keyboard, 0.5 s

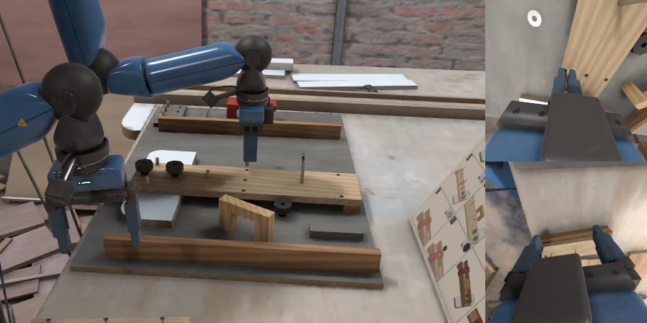R -197 464 648, 6 100 0, 99 -6 9, 90. L 27 528 1059, 0 100 0, -2 0 -100, 7. Base. Camera 1411, 1 46 89, 100 -2 0

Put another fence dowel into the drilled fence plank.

L> a1 f11 x7
